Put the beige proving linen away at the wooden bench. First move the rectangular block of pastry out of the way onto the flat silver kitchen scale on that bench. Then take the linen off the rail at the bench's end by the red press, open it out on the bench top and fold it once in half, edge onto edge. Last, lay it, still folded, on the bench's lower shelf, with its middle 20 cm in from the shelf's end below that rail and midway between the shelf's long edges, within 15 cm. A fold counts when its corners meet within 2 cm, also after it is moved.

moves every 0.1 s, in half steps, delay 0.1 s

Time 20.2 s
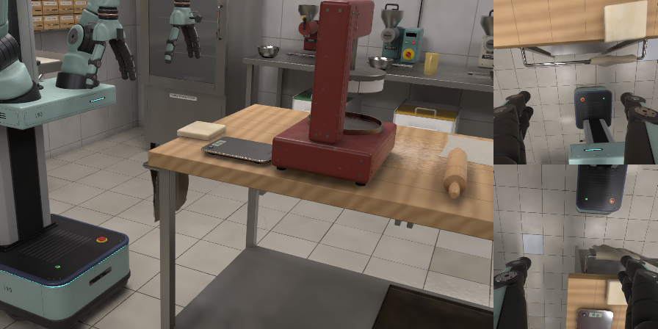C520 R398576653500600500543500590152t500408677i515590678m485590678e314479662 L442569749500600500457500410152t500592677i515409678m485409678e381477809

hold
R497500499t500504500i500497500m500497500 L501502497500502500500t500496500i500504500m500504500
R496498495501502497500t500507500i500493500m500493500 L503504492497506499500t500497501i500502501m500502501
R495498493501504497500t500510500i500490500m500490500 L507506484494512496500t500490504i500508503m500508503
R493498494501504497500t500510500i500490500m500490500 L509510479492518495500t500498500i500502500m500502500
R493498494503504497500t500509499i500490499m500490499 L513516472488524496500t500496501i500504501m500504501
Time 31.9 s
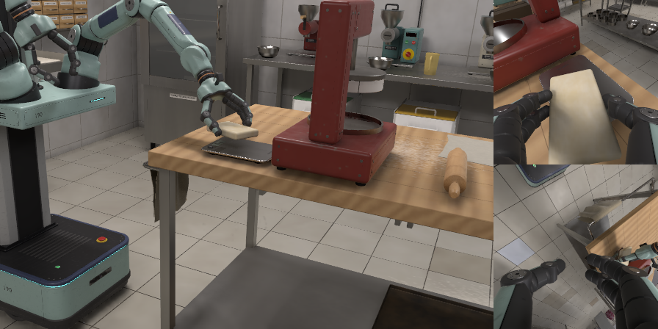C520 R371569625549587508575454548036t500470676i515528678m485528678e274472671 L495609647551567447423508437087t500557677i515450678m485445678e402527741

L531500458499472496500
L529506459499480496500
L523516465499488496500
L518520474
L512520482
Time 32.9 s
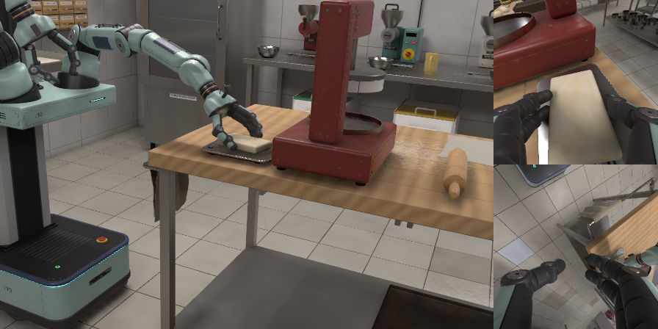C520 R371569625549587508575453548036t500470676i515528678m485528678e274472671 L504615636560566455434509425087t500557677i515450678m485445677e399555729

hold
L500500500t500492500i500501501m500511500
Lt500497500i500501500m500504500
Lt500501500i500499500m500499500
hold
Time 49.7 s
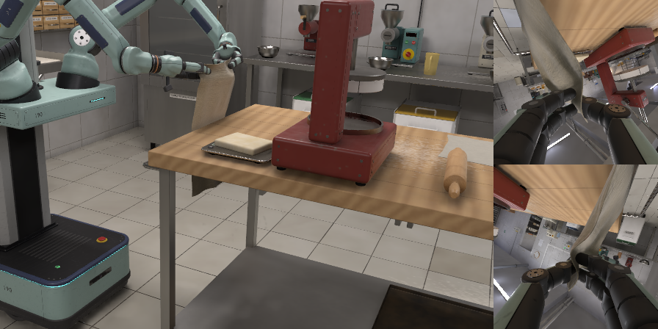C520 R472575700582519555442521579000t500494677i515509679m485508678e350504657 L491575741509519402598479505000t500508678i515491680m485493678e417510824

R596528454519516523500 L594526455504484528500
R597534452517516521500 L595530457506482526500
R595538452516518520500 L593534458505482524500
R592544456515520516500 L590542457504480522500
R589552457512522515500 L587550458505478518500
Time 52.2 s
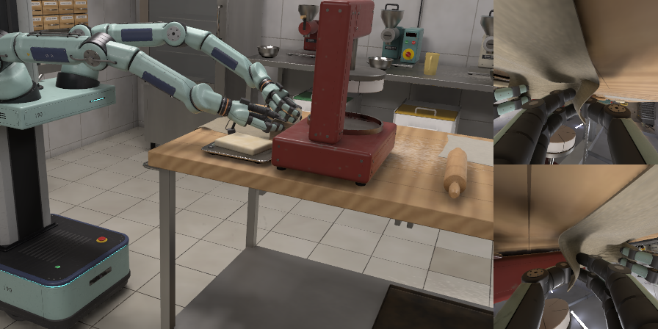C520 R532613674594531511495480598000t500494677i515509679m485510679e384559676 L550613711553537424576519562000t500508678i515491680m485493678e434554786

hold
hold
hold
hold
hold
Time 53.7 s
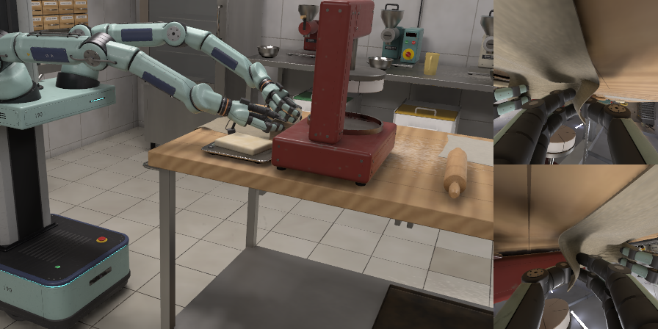C520 R532613674594531511495480598000t500494677i515509679m485510679e384559676 L550613711553537424576519562000t500508678i515491680m485493678e434554786

hold
hold
hold
hold
hold
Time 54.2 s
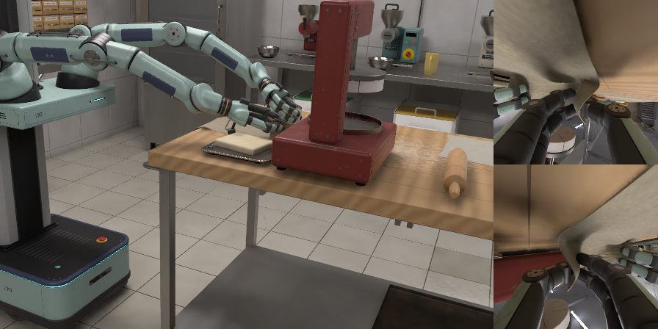C520 R532613674594531511495480598000t500494677i515509679m485510679e384559676 L550613711553537424576519562000t500508678i515491680m485493678e434554786

hold
hold
hold
hold
hold
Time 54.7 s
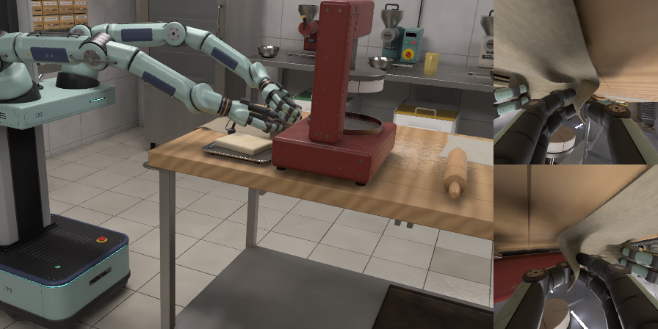C520 R532613674594531511495480598000t500494677i515509679m485510679e384559676 L550613711553537424576519562000t500508678i515491680m485493678e434554786

hold
hold
hold
hold
hold
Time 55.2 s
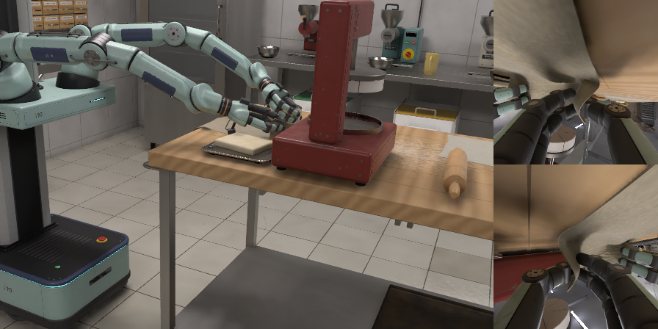C520 R532613674594531511495480598000t500494677i515509679m485510679e384559676 L550613711553537424576519562000t500508678i515491680m485493678e434554786

hold
hold
hold
hold
hold
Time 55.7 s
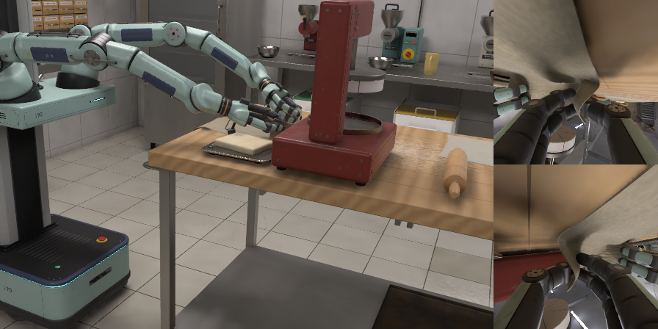C520 R532613674594531511495480598000t500494677i515509679m485510679e384559676 L550613711553537424576519562000t500508678i515491680m485493678e434554786

hold
hold
R499490498499498498500 L501492504
R500476500499496496500 L500478506499504496500
R498456501496492495500 L500456511499508492500
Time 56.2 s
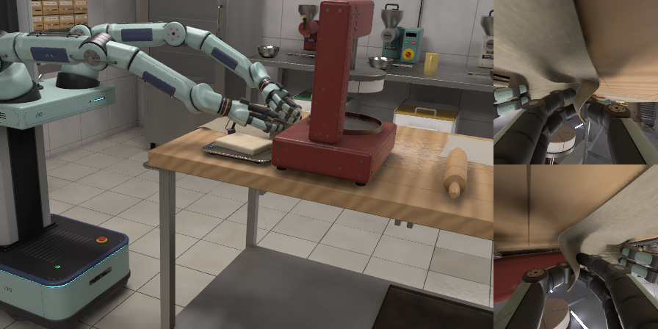C520 R532612674594530512493481598000t500494677i515509679m485510679e384558676 L550612711553537423576519562000t500508678i515491680m485493678e434553787

R497438503494488496500 L502438516498510490500
R496422506492484495500 L501420519498512488500
R492412507488482492500 L497412520499512485500
R489410511487480490500 L493406522497514482500
R485408510487480488500 L489408521497516482500
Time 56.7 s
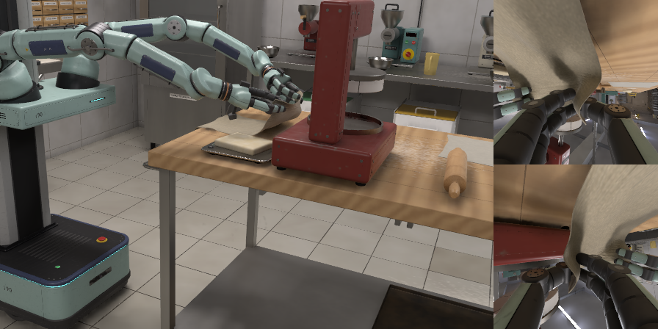C520 R531593676594526522480489597000t500494677i515508679m485510679e382547675 L549593715548530418584512554000t500508678i515491680m485493678e433545792

R482412509487480488500 L487412522499516481500
R480414510487480488500 L485412523498516479500
R478418509485480489500 L483416522498516477500
R478424511484480487500 L483424522500516477500
R476440511482480488500e488470496 L480438521500518477500
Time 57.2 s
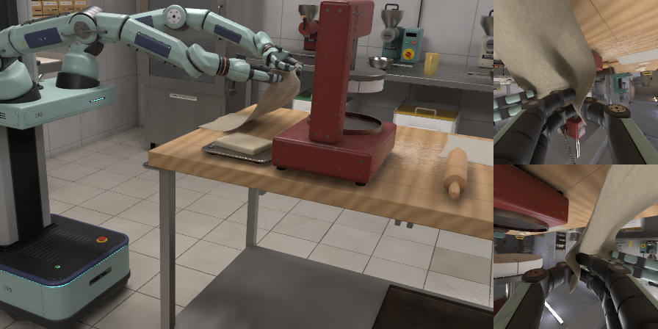C520 R527570679591519536463503593000t500494677i515508679m485509679e378536672 L545571719541520411591497541000t500508678i515491680m485492678e432537798

R472458511478480487500e487472494 L476454522501518476500
R465482514476480488500e484470487 L471480524504520473500
R459504516473482487500 L464500523507524467500
R451526519469482486500 L456522525509526467500
R447540523466482485500 L449536528510526466500
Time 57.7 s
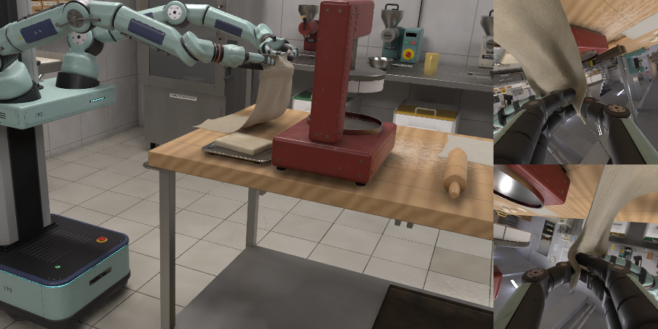C520 R518563684587517547450527583000t500494677i515508678m485510679e373527669 L537564724528515405593473523000t500508678i515491680m485492678e432536804

R440546523466484485500 L444544532512526465500
R438552524465484486500 L443548531516526464500
R441556525461482487500 L445552530518524463500
R445558523459482488500 L446550527520524462500
R448554522455482489500 L450550526521522460500
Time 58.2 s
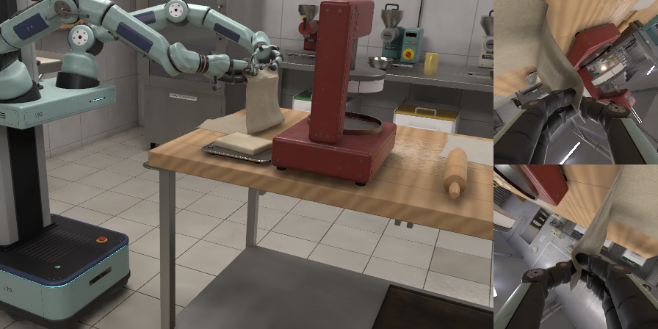C520 R504576691582522553446557562000t500494677i515508678m485510679e367521662 L523577731513521403582443499000t500508677i515491680m485492678e430532812

R452552521453482490500 L454548524523520459500
R456550519453480490500 L457548523525520458500
R457552517452480493500 L459548522525520458500
R459552516452482493500 L460548520523520459500
R463550516455482494500 L462550519523520461500
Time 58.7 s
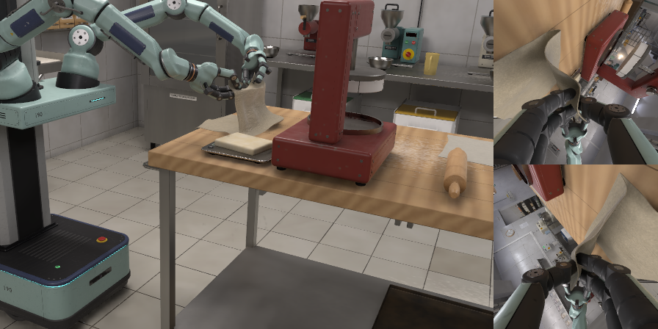C520 R492590696576537553445580523000t500494677i515508678m485510679e364516662 L512590737507537407553420472000t500508678i515492680m485492678e427525816

R467552515457480495500 L466552517524520463500
R471552513457480495500 L472552515522520463500
R475548512464484497500 L475546514520518469500
R480538510469486497500 L478538511518514474500
R485528506478490498500 L486526508514510482500
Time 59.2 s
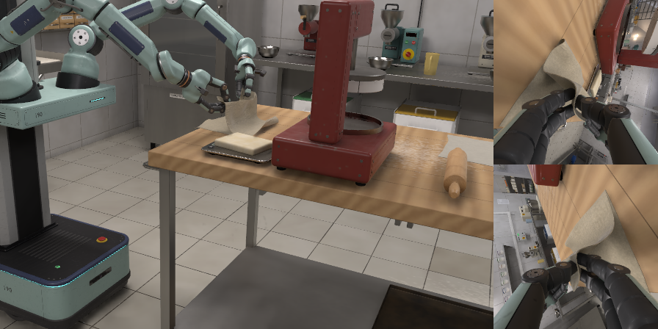C520 R484603700570552549449584484000t500494677i515507678m485510679e364514665 L504603741506551414520415451000t500508678i515492680m485493678e425521817

R491518504485492499500 L491518505510508487500
hold
R497502499 L498502501
hold
hold
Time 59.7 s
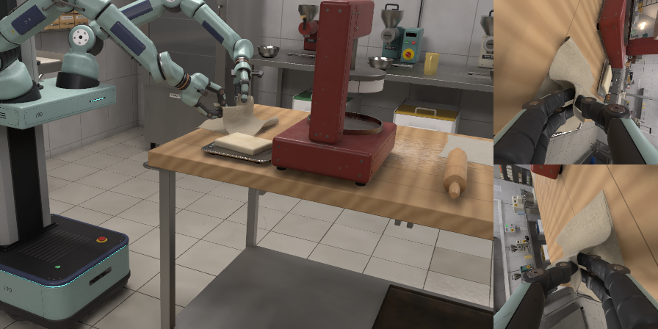C520 R483607700568556548451583474000t500494677i515506678m485510679e365514666 L502607741507556417511417445000t500508678i515492680m485493678e425520817

hold
hold
R496502501497502503500 L496500501506502500500
R493504505493502509500 L494502502513504499500
R487504509488504518500 L490504502521506498500
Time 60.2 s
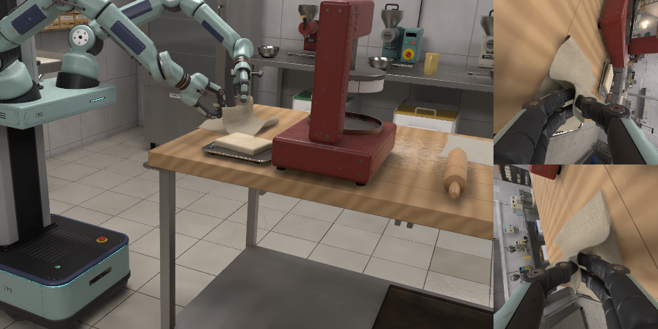C520 R482607701567559546448581472000t500494677i515506678m485509679e365513668 L501607741505559420510420442000t500508678i515492680m485493678e424519816

R484506513482506524500 L486508503529510497500
R480508514479506529500e509466608 L482510503535514497500
R480508514476506533500e510478610 L481510501540514498500
R480512514475508535500e513492613 L480510499544514496500
R480514514474508538500e521510621 L478510500545514495500
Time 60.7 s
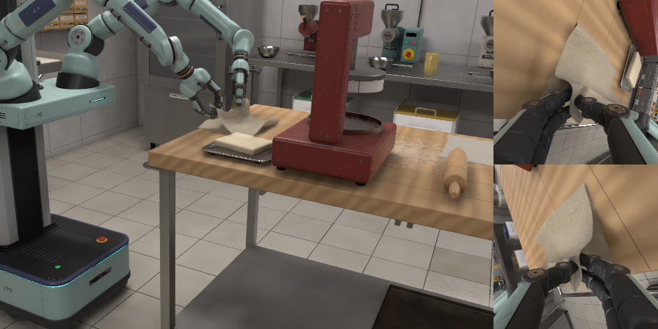C520 R477610704550581531428559463000t500494677i515507678m485509679e368506694 L497610742499581441500441419000t500508678i515492680m485493677e421513802

R484516515471506541500e529532620 L480514499548510496500
R488516513470504544500 L482518498551506498500
R491518510473502542500e539570562 L488518496549504498500
R494520507480502536500 L490518497542502497500
R496520501483502532500 L493518498537502496500
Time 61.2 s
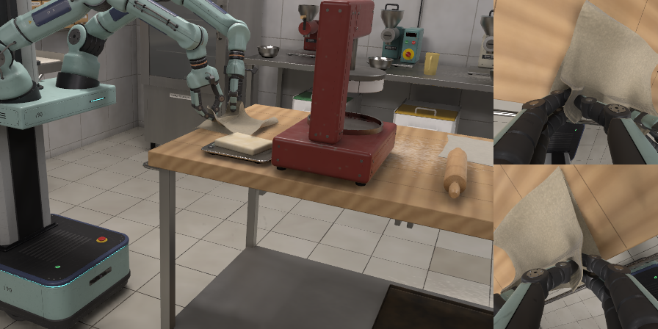C520 R473615707519598509412521456000t500493677i515507678m485509679e377520714 L492615742498598478494478403000t500508678i515492680m485493677e416511781

R497520503486500529500 L494518500533500498500
R499522503488500524500 L494522500530500499500
R497520499491500516500 L496520501521500498500
R497516497495500510500 L498516505513498499500
hold
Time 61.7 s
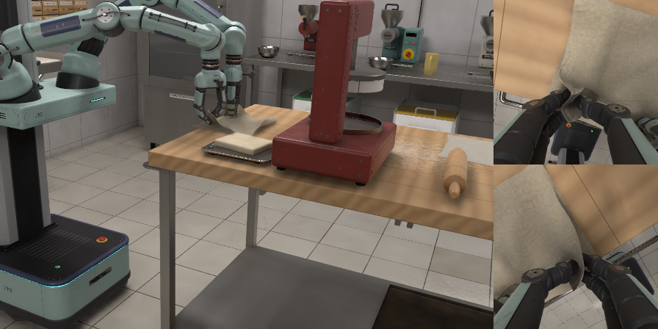C520 R473618709501600500410501456000t500493677i515509679m485509679e384539715 L491618741501600498493498400000t500508677i515492680m485493678e413514769

L500510506504500500500
L500510506
R496508495
hold
hold
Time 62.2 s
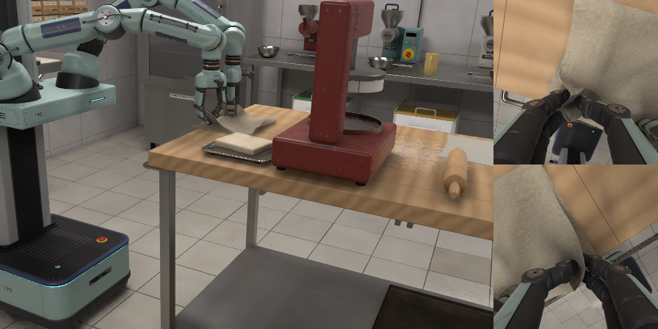C520 R473618709501600500410501456000t500494677i515509679m485509679e384539715 L491618741501600499493499400000t500508677i515491680m485493678e413514769

R498504494499498503500 L499506509503498501500
R498500494499496503500 L499502509501496502500
R494496496500494500500 L495498510501494502500
R491492499502494499500 L492494512501494502500
R486492503501494502500 L489492515502494499500
